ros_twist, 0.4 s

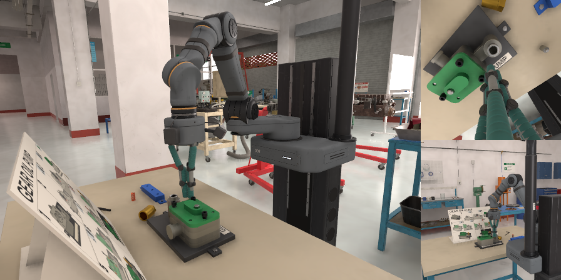R 510 69 880, -1 1 -100, 0 -100 -1, 2. Base. Camera 816 610 1139, -56 -80 -19, -81 58 -3

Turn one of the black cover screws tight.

twist: {linear: {x: -0.015, y: 0.035, z: -0.001}, angular: {x: 0.00, y: 0.00, z: 0.00}}
gripper: {position: 0.000}
cmd_vel: {linear: {x: 0.000, y: 0.000}, angular: {z: -0.001}}
